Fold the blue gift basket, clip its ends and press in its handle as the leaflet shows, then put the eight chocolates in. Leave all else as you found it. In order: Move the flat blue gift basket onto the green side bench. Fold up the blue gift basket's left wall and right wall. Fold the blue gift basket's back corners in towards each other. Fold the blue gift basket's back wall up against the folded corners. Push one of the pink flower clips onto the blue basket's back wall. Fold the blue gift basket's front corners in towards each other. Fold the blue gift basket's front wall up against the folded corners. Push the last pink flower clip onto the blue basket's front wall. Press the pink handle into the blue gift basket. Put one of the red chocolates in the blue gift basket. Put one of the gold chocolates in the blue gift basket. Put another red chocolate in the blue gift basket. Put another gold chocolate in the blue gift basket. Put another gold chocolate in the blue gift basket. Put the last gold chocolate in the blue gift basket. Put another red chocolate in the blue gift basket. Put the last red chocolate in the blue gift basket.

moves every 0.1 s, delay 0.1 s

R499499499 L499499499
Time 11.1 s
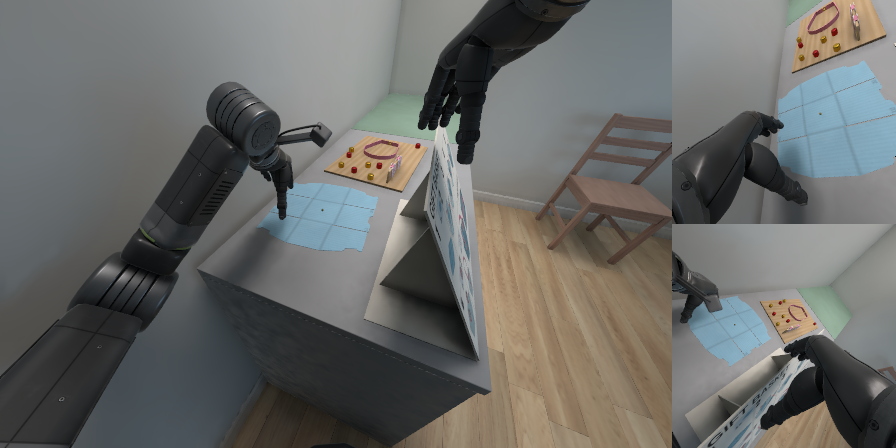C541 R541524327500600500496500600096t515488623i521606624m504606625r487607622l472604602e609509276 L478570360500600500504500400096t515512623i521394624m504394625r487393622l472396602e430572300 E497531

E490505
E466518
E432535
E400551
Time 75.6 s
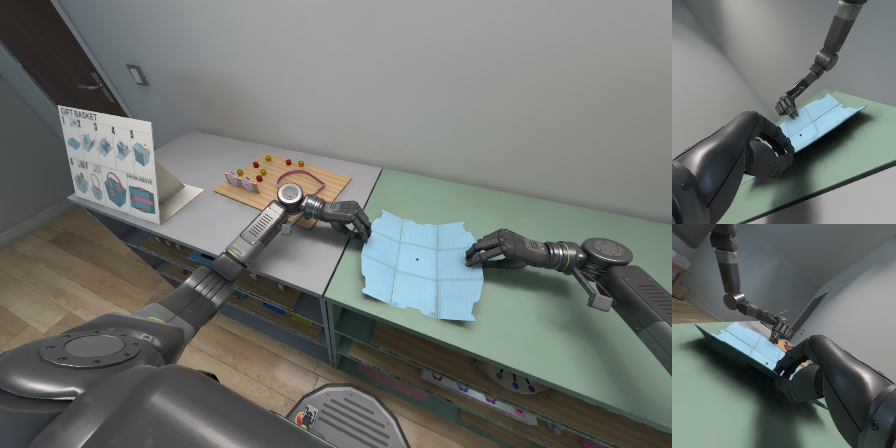C547 R587616329436574521430433523000t515541624i525553625m507554625r490540563l479539557e625587242 L523616351564574479430567523000t515459623i523450624m506450624r490459565l479461558e432611309 E522544

Rr500500497 Lt500497499
Rr500501497l500500498 Lt501495498i500503499m500503499r500499498
L500499499t501493498l500499499
Ri496485493r500501498l500500498 Lt501492497i499504498m499504498
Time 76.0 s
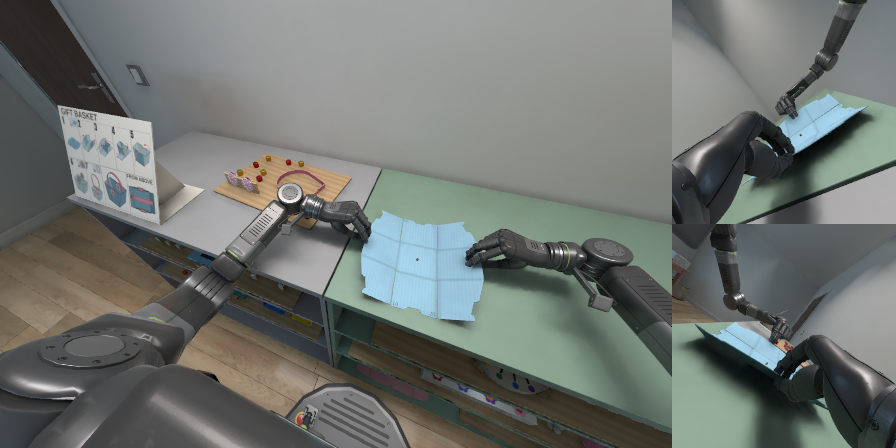C547 R588616329436574521430433523000t516541624i524553626m507554625r490540559l479540554e625587242 L523616351564574479430567523000t515459623i523449625m506451624r490459562l479461556e432611309 E522544

Lt501491497m499505498r500500499
Lt501490496i499504498l500500499
Rr499501499l500501499 Lt501489496i499505498m500505497r500500499
Lr500499497l500500498
L502496498501500503500t501491497i499503499m500503498r500500498
Rr500501499l500501499 L504491497502500507500t500499499i499498500m500496500r500500502l500500501
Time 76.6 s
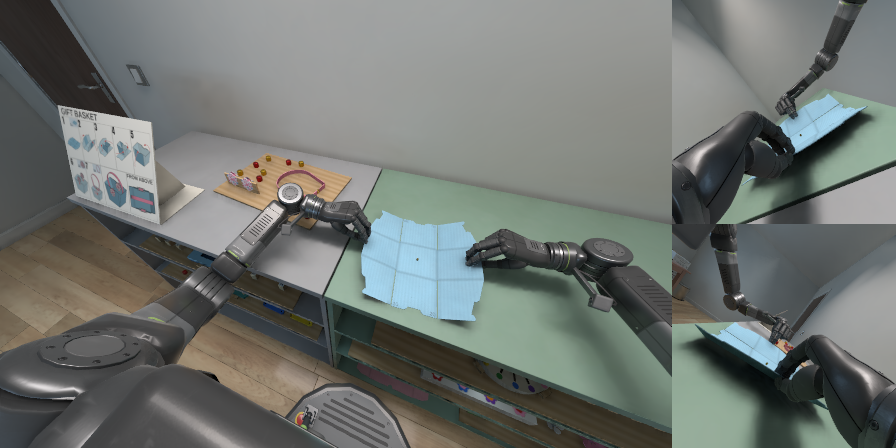C547 R588616329436574521430432523000t515541624i523553626m507554625r490542557l478541551e625587242 L523616351564574479430567523000t516458623i524450624m506452624r490459560l479460554e432611309 E522544

L507486497503500508500t499507501i501492501m500489501r500501502l501502503
L509484496t499510501i501490501m500488501r500501507l500501506
L510483496500500500500t499510502i500492501
L510484496t500506501
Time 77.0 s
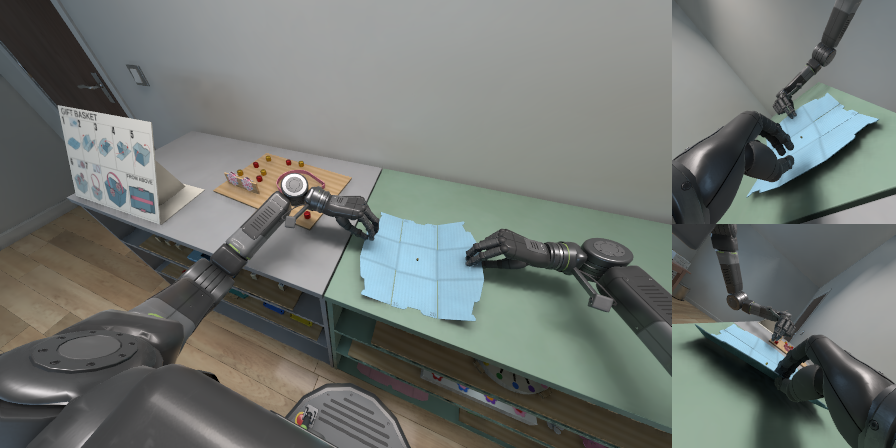C547 R588616329436574521430432523000t515541624i523553625m507554625r490542556l478542551e625587242 L526611349557580481424560525009t515465624i524441625m506441625r490460564l479461558e432608312 E522544

L509484497500500498500t500502500
L508486496500500498500
L507488496t500499500
L507489497499500498500
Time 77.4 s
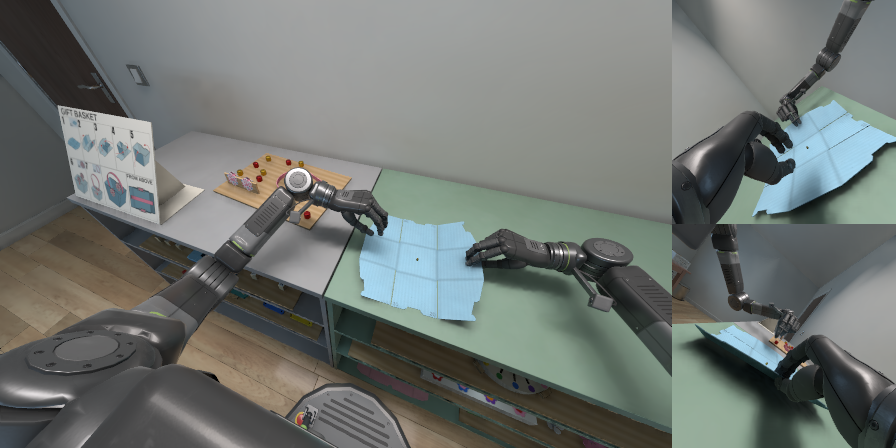C547 R588616329436574521430432523000t515541624i523553625m507554625r490542556l478542551e625587242 L530605348559578480426562525014t515468624i523439625m506439625r490460566l478461559e434607314 E522544

L502496499
L494507502500499501500
L488516503501499503500
L488519503501500503500
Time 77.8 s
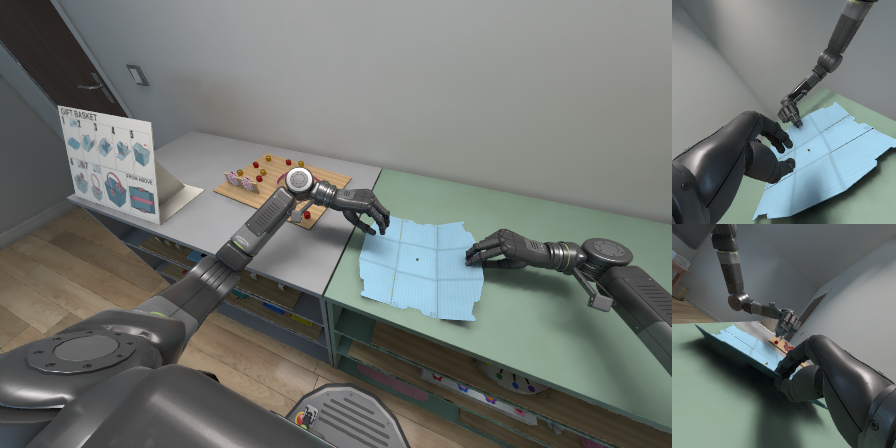C547 R587616329436574521430432523000t515541624i523553625m507554625r490542556l478542551e624587242 L530605348559578481425562524014t515468624i523439625m506439625r490460566l478461559e435607314 E522544

L488519503t500504500i500496500m500496500
L486516503501500501500
L487510503501500501500
L493504501
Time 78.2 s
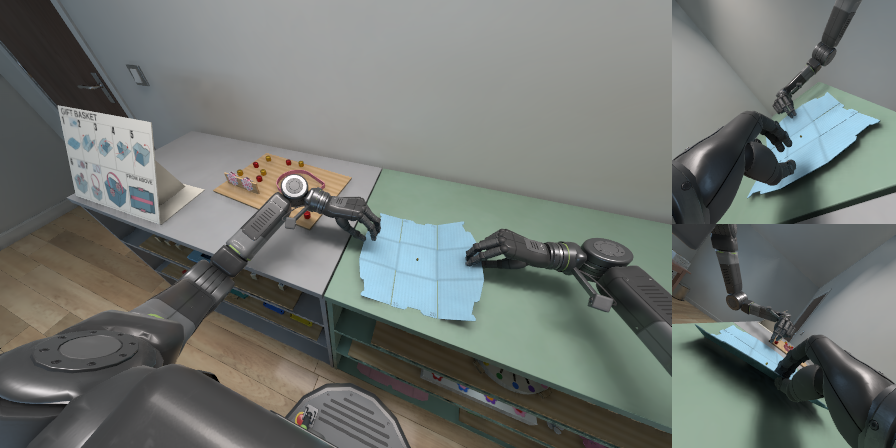C547 R588616329436574521430432523000t515541624i523553625m507554625r490542556l478542551e625587242 L525613350557580481424560525020t515471624i523436625m506436625r490460566l478461559e432608312 E522544

Lm500499500
hold
hold
Ri498486494m498487493r500501500 L499502499500500501500
L499505499
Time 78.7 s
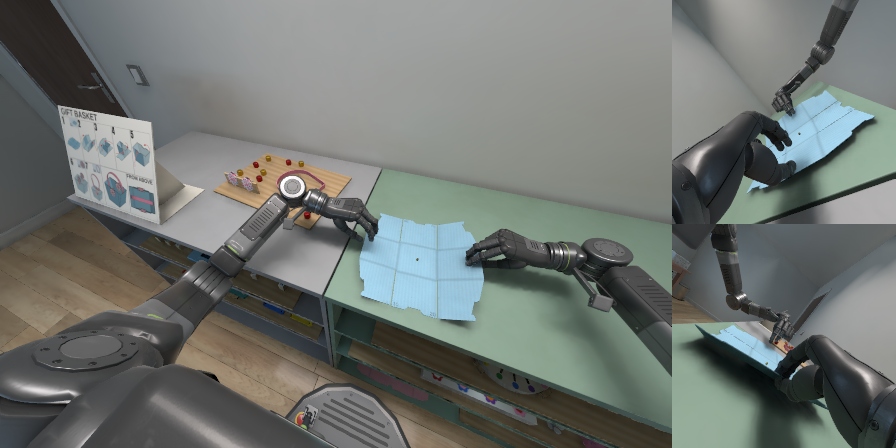C547 R588616329436574521430432523000t515541624i523553625m507554625r490542556l478542551e625587242 L524614350557580481424560525022t515472624i523435626m506434625r490460566l478461559e432608312 E522544

L500508498500500501500
Ri496487494m501488494 L502507498
L504505498
L505501498
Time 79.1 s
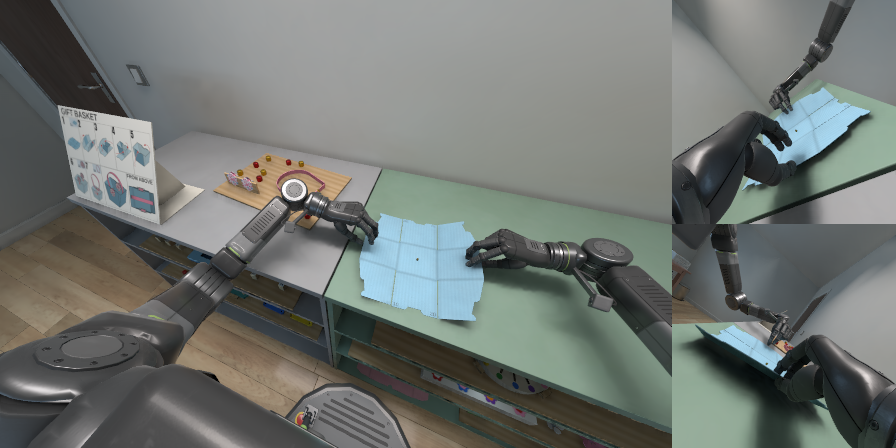C547 R588616329436574521430432523000t515541624i523553625m503554625r490543556l478542551e625587242 L524617350556581481423559525022t515472624i523435626m506434625r490460566l478461559e432609311 E522544

L506500497
L505499498
L504499498
Lt501496499
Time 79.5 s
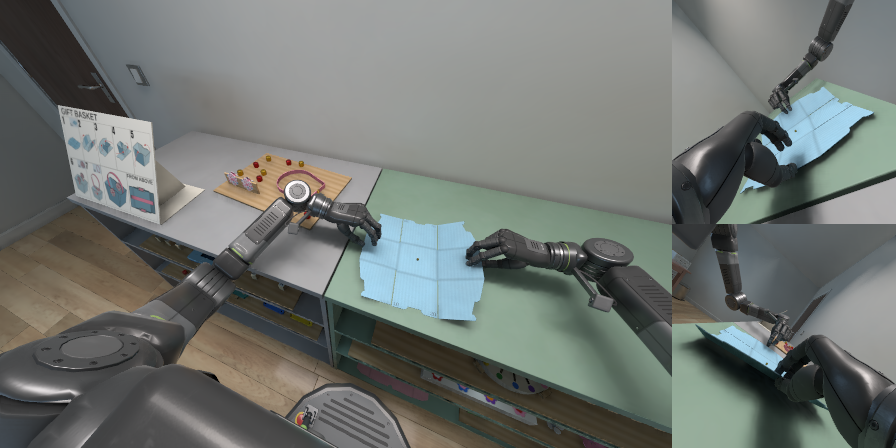C547 R588616329436574521430432523000t515541624i523553625m503554625r490543556l478542551e625587242 L526617349555581482423558525026t515475625i523435626m506434625r490460566l478461559e433609311 E522544

Lt501495499
L501499498500500500500t501493499
hold
Lt501492499
Rt503525488i498486494m502488494 L501497498t501491498
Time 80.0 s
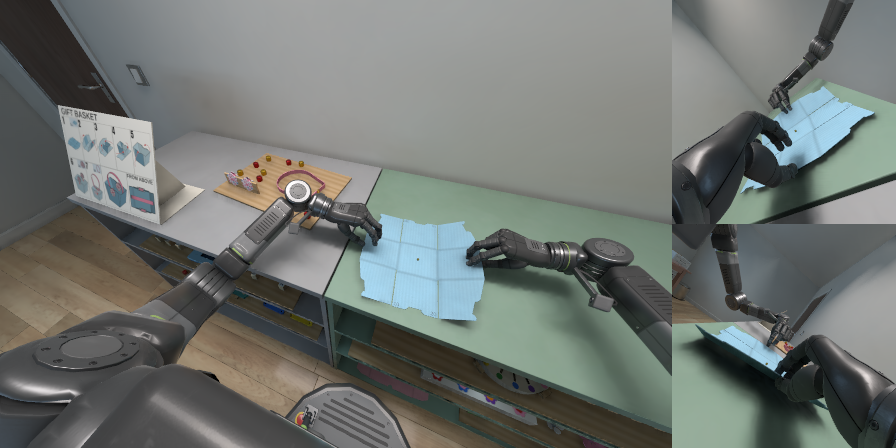C547 R588616329436574521430432523000t514541624i523553625m503554625r490543556l478542551e625587242 L526617349555581482423558525026t515476625i523435626m506434625r490460566l478461559e433609311 E522544

L502492498500500499500t501491498
L504486498500500498500t501491498
L505484497t501491498e500496504
L506483497499500497500
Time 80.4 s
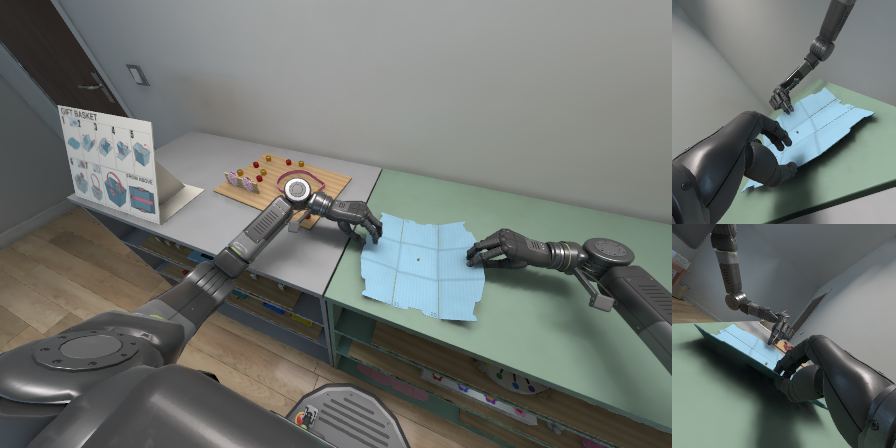C547 R588615329436574522430433523000t516541624i525553625m506553625r490543556l478542551e625587242 L527615349556581482423558525024t515474625i523435626m506434625r490460566l478461559e433609311 E522544

L507483496t501491498
L509483496499501497500
L510484495
L511486495499500497500
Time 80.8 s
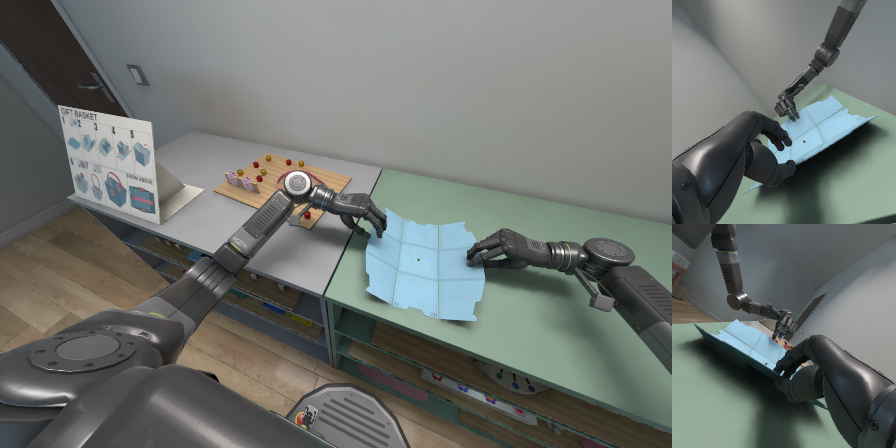C547 R588615329436574522430433523000t516541624i525553625m506553625r490543556l478542551e625587242 L529608349558580481424561525020t515470624i523435626m506434625r490460566l478461559e434607313 E522544

L512487495499500497500t502497500
hold
L499504499500500500500t501502501
L490514501500500502500t500504501
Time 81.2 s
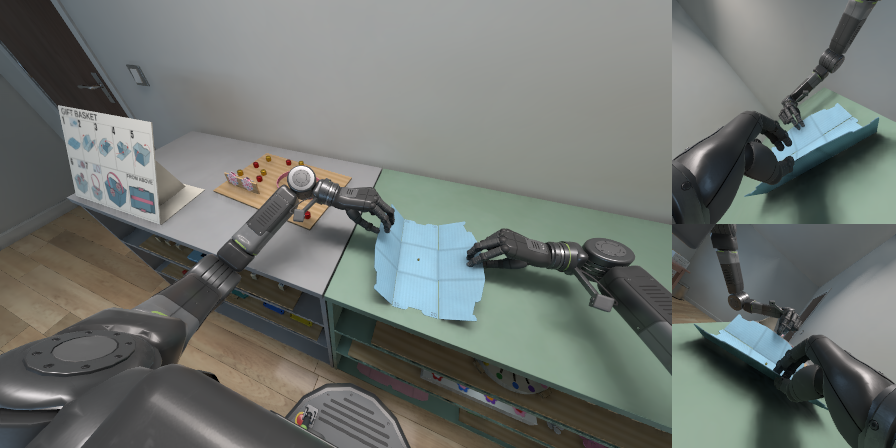C547 R588615329436574522430433523000t516541624i525553625m506553625r490543556l478542551e625587242 L532603347560578481426563524015t516465623i523435626m506434625r490460566l478461559e436607315 E522544

L487519502t500506502
L488518502501501502500t500506502
L487515503t500504501
L488510502
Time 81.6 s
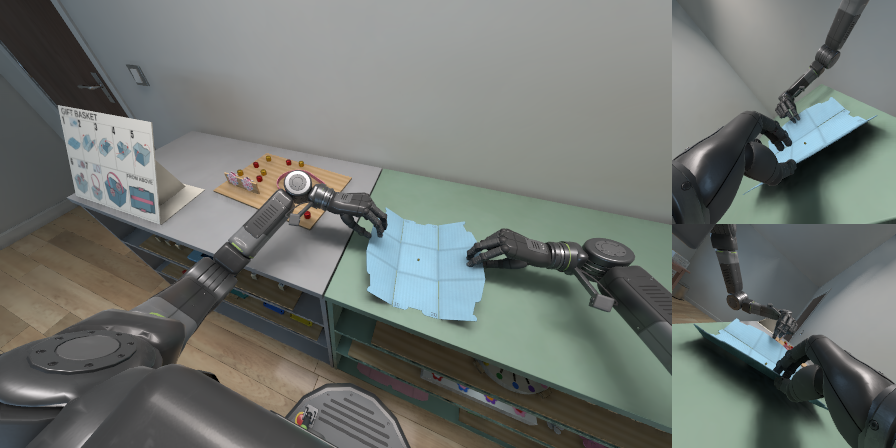C547 R588615329436574522430433523000t516541624i525553625m506553625r490543556l478542551e625587242 L528609349558579481424561525021t515471625i523435626m506434625r490460566l478461559e434608313 E522544

L492504501
hold
Lt500499500
hold
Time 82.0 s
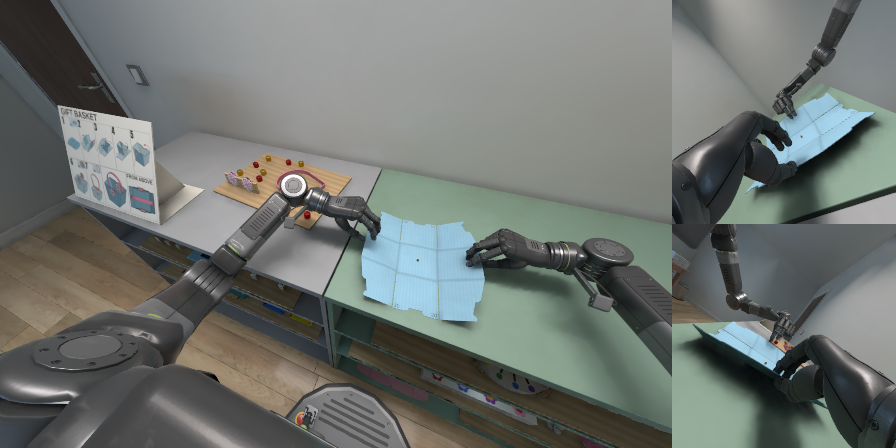C547 R588616329436574521430432523000t516541624i525553625m506553625r490543556l478542551e625587242 L525612349557580481424560525022t515472625i523435626m506434625r490460566l478461559e432608312 E522544

L498501500500499500500
L495510499499498496500
L493519498497498492500
L499517496497499492500
L507507495
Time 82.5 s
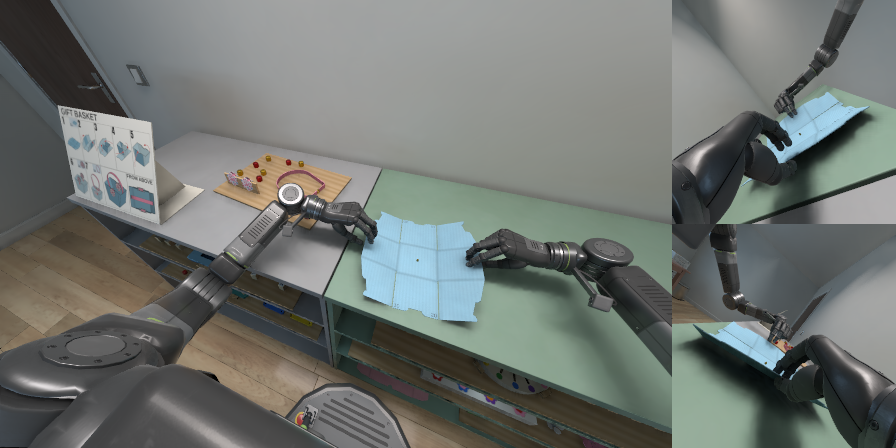C547 R588616329436574521430432523000t516541624i525553625m506553625r490543556l478542551e625587242 L524617349563575480428566522022t516471625i523435626m506434625r490460566l478461559e431611309 E522544

L511500496
L509498497
L505495498
L502494498t499496500i500503500m500502500
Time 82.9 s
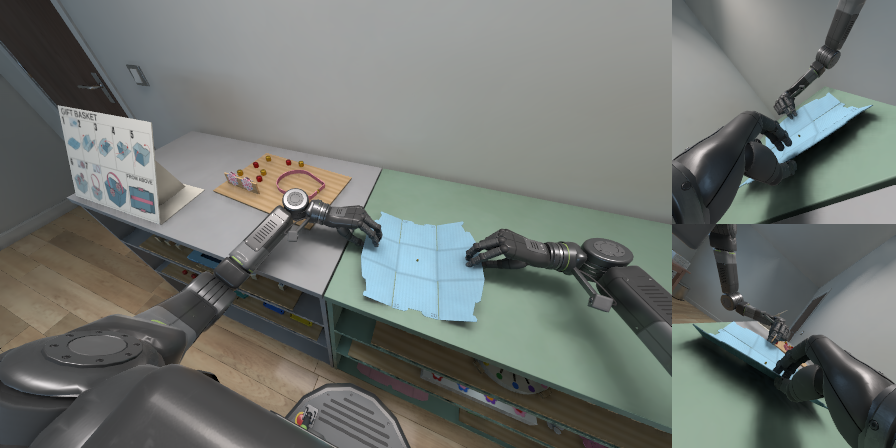C547 R588616329436574521430432523000t516541624i525553625m506553625r490543556l478542551e625587242 L527617348564574480429567522022t516472625i523435626m506434625r490460566l478461559e433613307 E522544

L500494499t499494500i500505500m500505500
L499495499t500494500i500505500
Ri495485493 L499496500t500494500i500506500m500505500
L499497500t500494500i500506500m500505500
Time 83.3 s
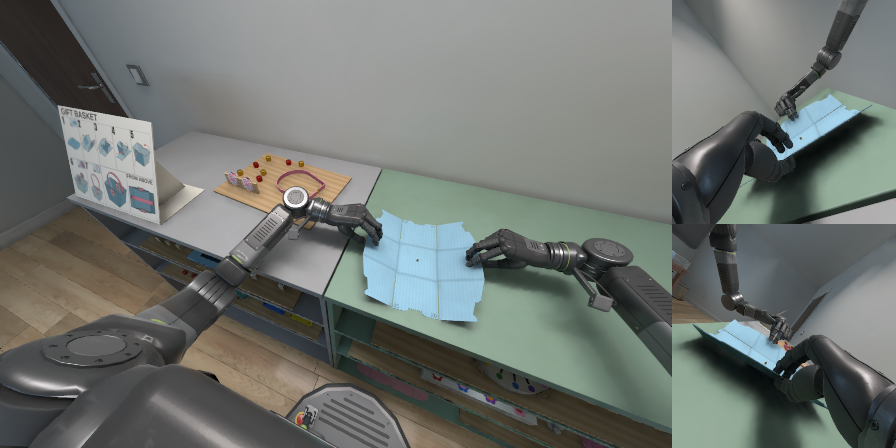C547 R588616329436574521430432523000t516541624i525553625m506553625r490543556l478542551e625587242 L528615348564574480429567522012t515466625i523440626m506439625r490460566l478461559e433613308 E522544

Lt500494500i500506500m500505500
L499498499501500501500t500494500i500506500m500505500
L498498499t500495499i500505499m500505500
L498499499t500498499i500501499m500505500
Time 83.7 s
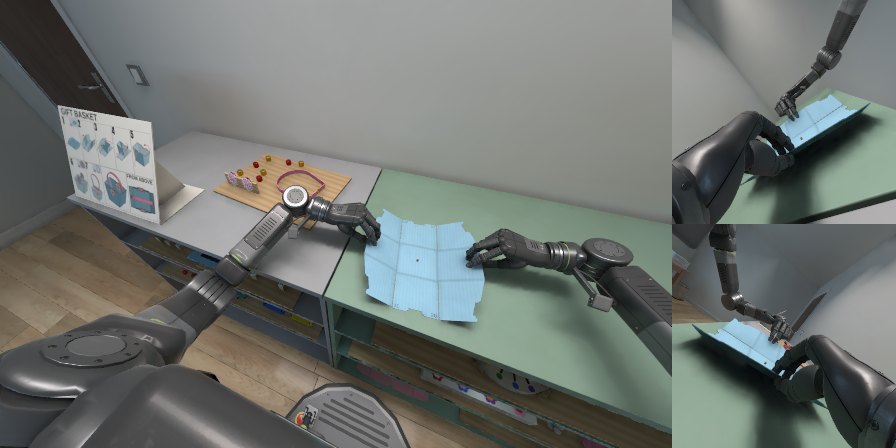C547 R588616329436574521430432523000t516541624i527552625m506553625r490543556l478542551e625587242 L527615348564575481429566522001t515461625i524445626m506445625r490460566l478461559e433612308 E522544

Lt501492497i499506498m500502499
Lt502481493i497510497m499506496r500500498l501500498
Lt503471487i496515494m499510493r500500497
Lt503470486i496516493m499512493l501500497
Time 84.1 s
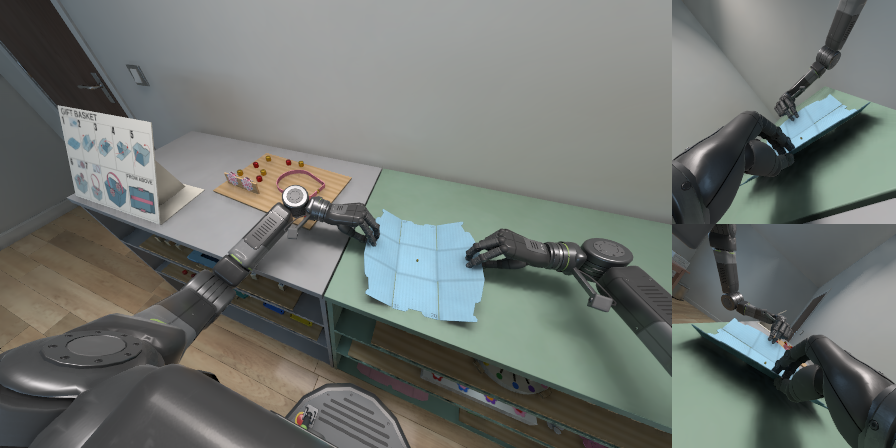C547 R587616329436574522430432524000t516541624i527552625m506553625r490543556l478542551e625587242 L527615348564575481429566522000t515459625i524446626m506446625r490460565l479461559e433612308 E522544

Lr500500497
Li496516493r500500497l501500498
R496496499499499497500 L499498500m499512493l500500498
R491491499499499495500i492485493m499489494 L501494500501501502500r500500497l500500498
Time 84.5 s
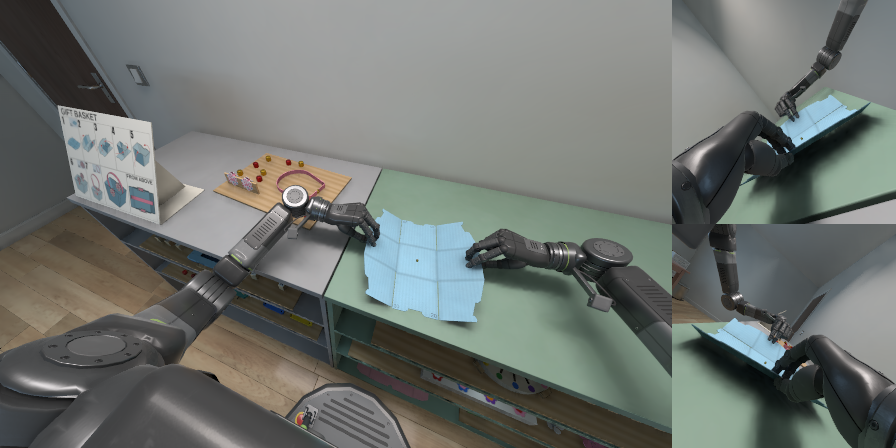C547 R587616329436574521430432524000t516541624i527552625m506553625r490543556l478542551e625587242 L527615348564574480429567522000t516459625i525447626m506446625r491460561l479461556e433612308 E522544

R487487500499499494500 L502492500501502502500
R485486501499501495500 L503491500501503503500r499500497l500499498
R483487502498502496500 L503491501
R483488503498502496500 L504491501501502502500
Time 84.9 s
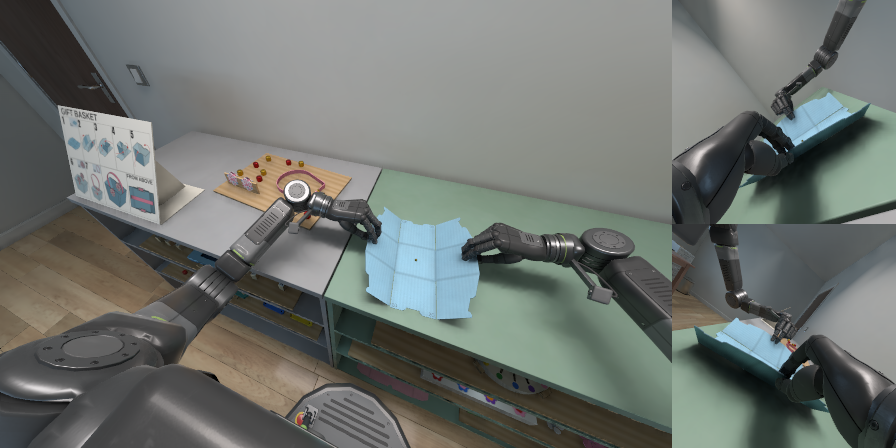C547 R583611330441578520426438525000t514541624i517552625m506552624r490543556l478542551e626585242 L528612348561576479427564524000t516458624i525447626m507447624r490460558l479460553e434611310 E522544

R482489504498502494500 L504492500501502502500i495516493m498511494r500499499l500499498
R481490504498502491500 L504492500501502502500
R480492504497502489500 L504492500501502502500
R479493505496502488500 L505493500501502502500t503473487r500499499l500499499
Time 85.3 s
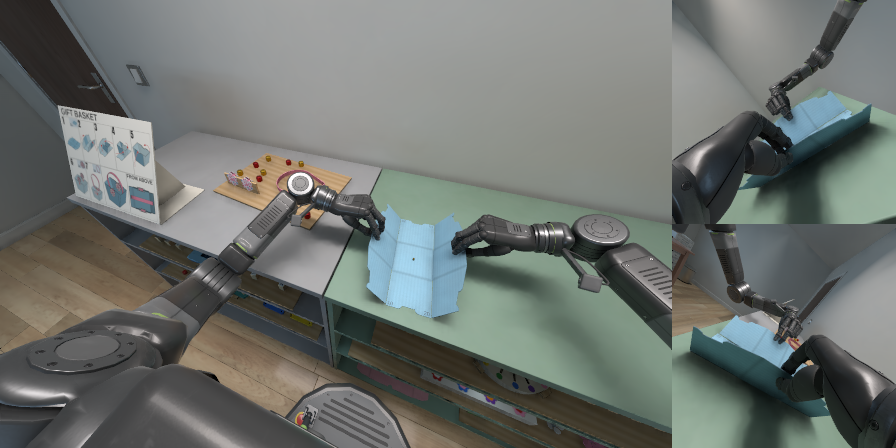C547 R576607332450584519421446529000t514542623i517552625m506552624r490543556l478542551e627582242 L530609349559578479426562527000t515458624i525447626m505447624r490459557l478459551e436608313 E522544

R478495505495502488500 L505493500501503502500
R478497506495502487500 L505494500
R478499506495502487500 L505493499501502501500i495517492r500498499
R479501506495503487500t503521491i502484493 L505494499501502502500
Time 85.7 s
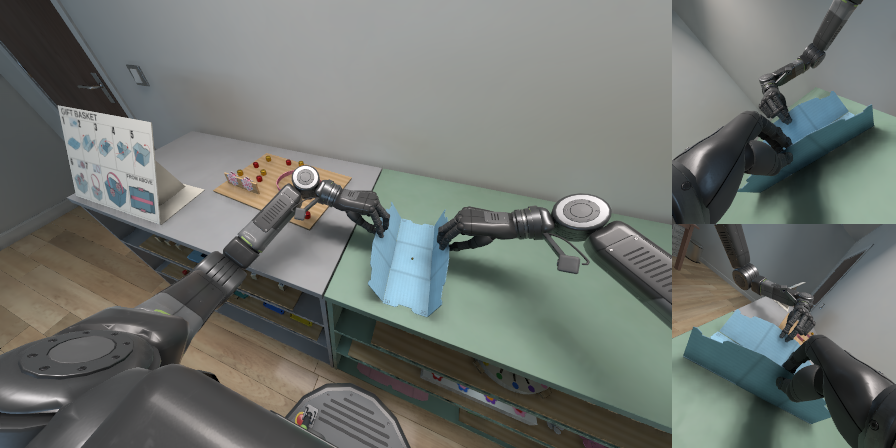C547 R570606334464592514414461534000t513542623i517552625m506553625r490543556l478542551e627576247 L532607349556580478426560529000t515457624i525447626m505447625r490458556l478458551e439606316 E522544

R483502505498502493500t501510497i502491497m500495498 L504495499
R487503504501501501500t500499500i501500500m500500499
R489501503503500508500i500501500m500501500
R488498503504500511500t500499500i499501500m500501500
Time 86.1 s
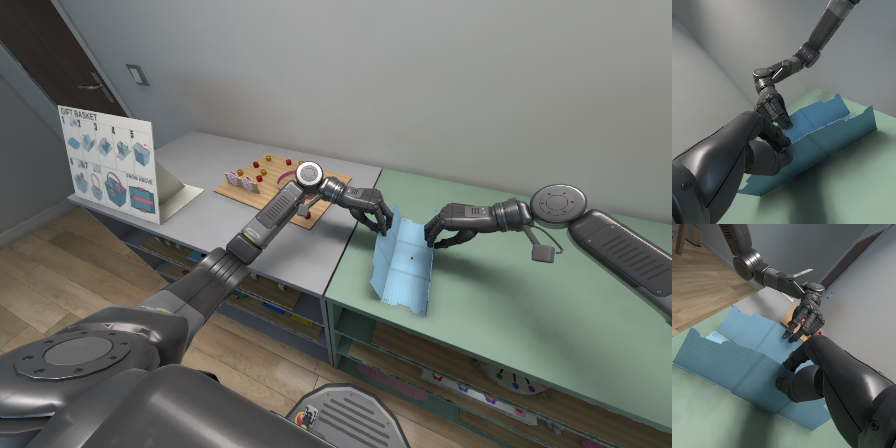C547 R563606336473595512412470537000t513540624i518555626m506555625r490543556l478542551e626572253 L533606349554581477425559531000t515457624i524447626m505447625r490457556l478458551e441605317 E522544

R487496504505500513500t500499499i499501499m500501499
R488497504506500514500t501498499i499502499m500503499r500499501l500499501e495517497
R488501503506500515500t502495500i501507500m500507500r500500503e494520496
R489504503506500514500t503495500i504507500r500498506l500499504
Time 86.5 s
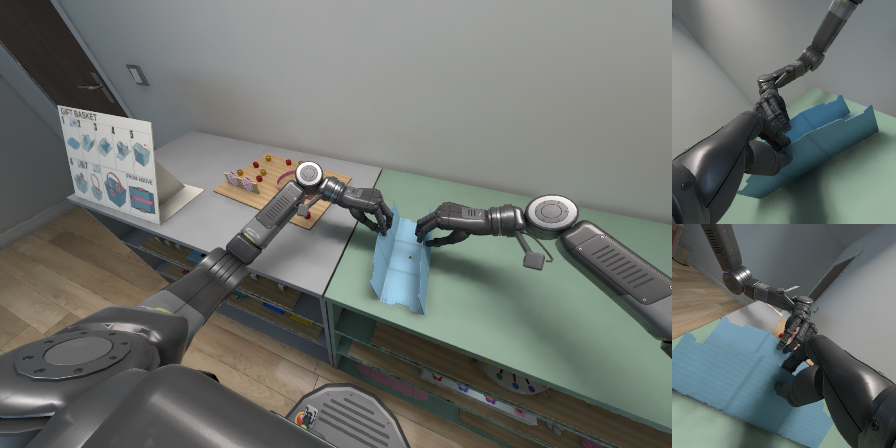C547 R558605338457588519419453535009t513534624i517558625m506558625r490543557l478541551e624579251 L533606348554581477425559531000t515457624i524447626m505447625r490457556l478458551e440605317 E522544

R489508503504500510500t503496500i505506500r500499503l501499503
R488508504t502498500i503502500r500497504l501499506
R489509504i503500500r500499505
R490510503l500499504
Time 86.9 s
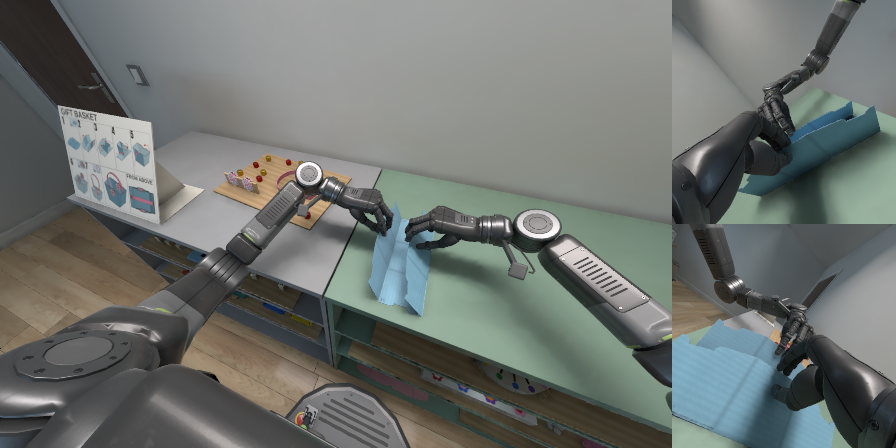C547 R553608340447582523425443532021t516528624i522564625m506563625r490540562l479540556e621586251 L533606348554581477425559531000t515457624i524447626m505446625r490457556l478458551e440605317 E522544

R493509501t499502500r500500502l500500502
R495506500r500500501
R497503500
Lt503475488m500513493
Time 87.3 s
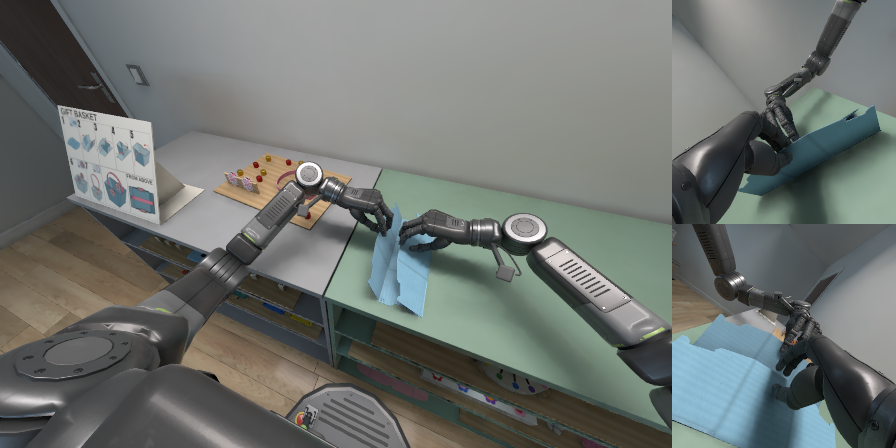C547 R550611341447582523425443532019t515530624i524564625m506563625r490540566l478539559e619588252 L533606348554581477425559531000t515457624i524447626m505446625r490457556l478458551e440605317 E522544

hold
hold
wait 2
R500498499
Li496518492m503514492
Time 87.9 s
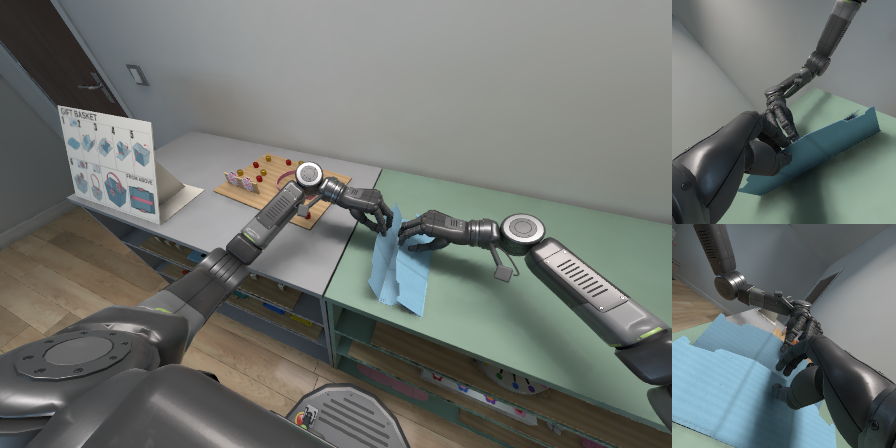C547 R550612341447582523425443532018t515530624i524564625m506563625r490540566l478539559e619588253 L533606348554581477425559531000t514457624i523447626m502447625r490457556l478458551e440605317 E522544

hold
hold
hold
R503494498
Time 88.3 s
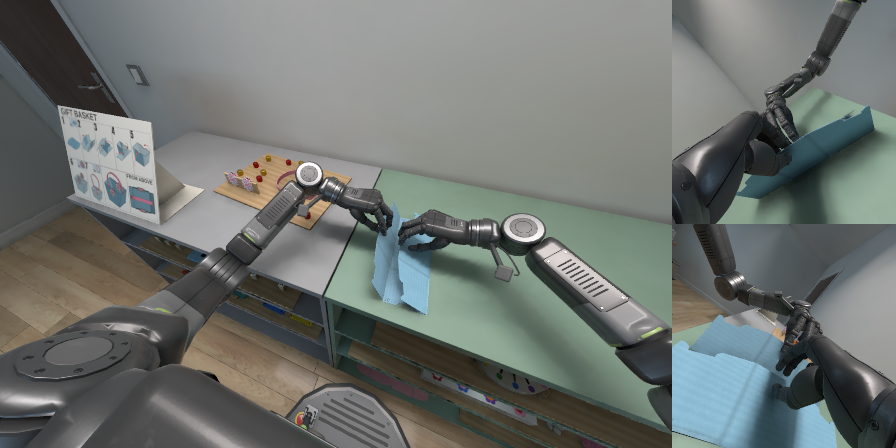C547 R550611341447582523425443532018t515530624i524564625m506563625r490540566l478539559e619588253 L533606348554581477425559531000t513458624i521447626m501447624r490457556l478458551e440605317 E522544

R507489497
R510485495
R511486494
R512487494498500495500
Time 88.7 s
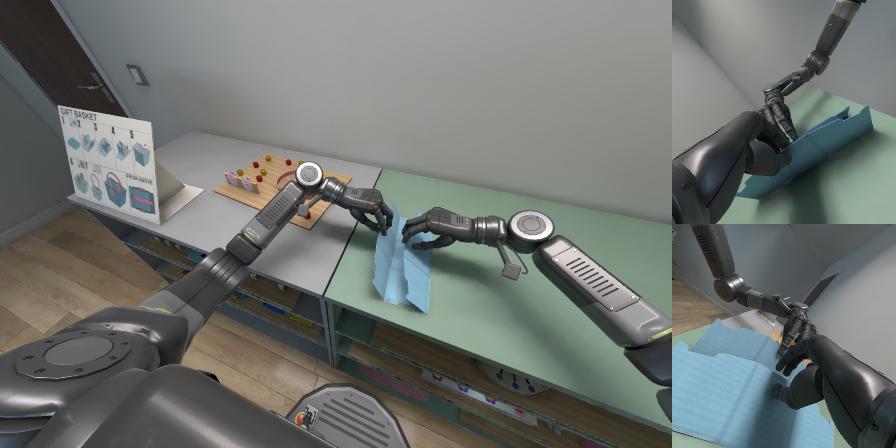C547 R552608341447582523425443532018t515530624i524564625m506563625r490540566l478539559e620587251 L533606348554581477425559531000t513458624i521447626m501448624r490457556l478458551e440605317 E522544

R512488495496499490500 Lt503475488i498518491m504514491
R511489495494500485500e510469507
R510491495493500482500t500502500i500497500m500497500e508466509 Le498498502
R510494495493500483500t500505500i500495500m500495500e505470509 Lm502512493
